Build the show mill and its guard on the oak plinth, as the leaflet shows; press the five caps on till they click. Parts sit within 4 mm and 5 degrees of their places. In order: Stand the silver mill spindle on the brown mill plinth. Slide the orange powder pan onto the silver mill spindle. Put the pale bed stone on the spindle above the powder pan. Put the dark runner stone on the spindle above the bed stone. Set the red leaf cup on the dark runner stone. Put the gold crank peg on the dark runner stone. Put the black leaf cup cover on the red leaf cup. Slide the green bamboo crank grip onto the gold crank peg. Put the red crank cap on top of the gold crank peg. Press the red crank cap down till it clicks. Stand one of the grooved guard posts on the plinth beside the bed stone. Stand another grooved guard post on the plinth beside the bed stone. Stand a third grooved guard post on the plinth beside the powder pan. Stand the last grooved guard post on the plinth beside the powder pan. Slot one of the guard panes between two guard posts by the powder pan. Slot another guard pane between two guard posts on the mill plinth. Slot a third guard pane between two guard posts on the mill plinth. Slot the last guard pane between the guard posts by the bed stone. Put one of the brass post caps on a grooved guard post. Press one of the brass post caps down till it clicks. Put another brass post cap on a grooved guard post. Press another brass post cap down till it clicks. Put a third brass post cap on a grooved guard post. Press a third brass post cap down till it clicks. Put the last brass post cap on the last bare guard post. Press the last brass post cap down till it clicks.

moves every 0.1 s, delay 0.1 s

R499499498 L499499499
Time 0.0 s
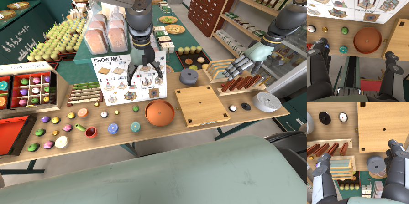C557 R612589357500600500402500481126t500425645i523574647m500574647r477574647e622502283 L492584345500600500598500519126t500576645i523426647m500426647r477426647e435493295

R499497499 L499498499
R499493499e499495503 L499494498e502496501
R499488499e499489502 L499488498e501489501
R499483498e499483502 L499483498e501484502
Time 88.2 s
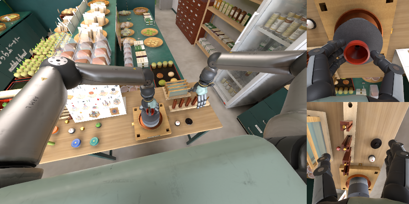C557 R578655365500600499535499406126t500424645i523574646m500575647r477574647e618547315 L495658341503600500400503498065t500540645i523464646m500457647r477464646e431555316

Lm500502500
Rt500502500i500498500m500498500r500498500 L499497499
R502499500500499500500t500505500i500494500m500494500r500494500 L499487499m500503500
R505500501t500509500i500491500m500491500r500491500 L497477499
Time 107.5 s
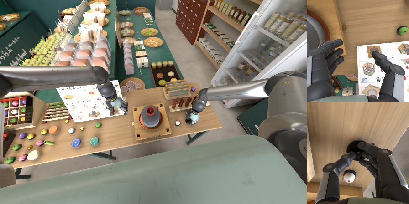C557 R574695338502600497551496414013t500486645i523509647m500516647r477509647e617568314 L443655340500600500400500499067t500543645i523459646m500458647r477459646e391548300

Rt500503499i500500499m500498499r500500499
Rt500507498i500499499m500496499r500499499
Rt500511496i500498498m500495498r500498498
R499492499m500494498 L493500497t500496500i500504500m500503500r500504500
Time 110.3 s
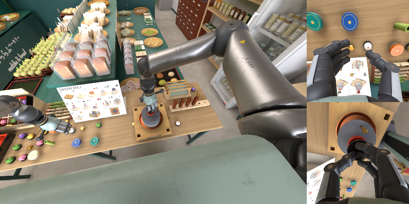C557 R496645340502600496551496414011t500489644i523504645m500518647r477504645e561541339 L354666309500600500400500499036t500528645i523474647m500474647r477474647e358554246

R501499499i500499500m500489497r500499500
hold
hold
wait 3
R503500499 L503498499
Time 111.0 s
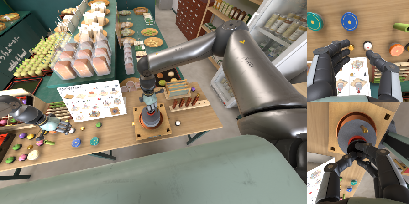C557 R496645340502600497551496414011t500489644i523503645m500517647r477503645e561541339 L354666309500600500400500499036t500528645i523474647m500474647r477474647e358554247

R504500499 L504498499
hold
hold
hold
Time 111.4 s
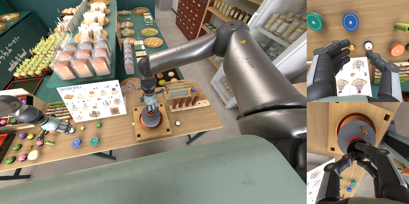C557 R496646340502600497551496414011t500489644i523503645m500517647r477503645e561542339 L355665309500600500400500499036t500528645i523474647m500474647r477474647e358554247

R501500499
R501502500
R501504500499500500500
R500505500498500499500
R500505500
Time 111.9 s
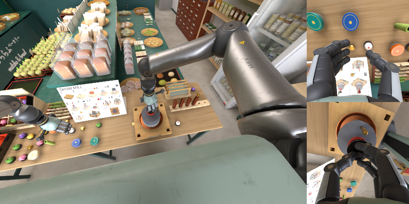C557 R496647341502600496551495414011t500489644i523503645m500517647r477503645e561542339 L355665309500600500400500499036t500528645i523474647m500474647r477474647e358554247

R500505500499500500500
R501505500498500500500
R501504500
R501503499m500489496
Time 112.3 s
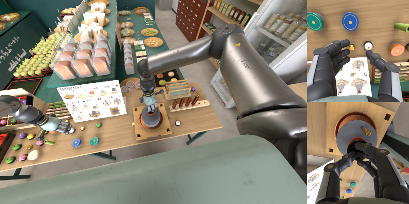C557 R496649341503600493551492414011t500489644i523503645m500517647r477503645e559544339 L355666309500600500400500499036t500528645i523474647m500474647r477474647e358554247

R501503499
R501503499
R501503499
R501504499
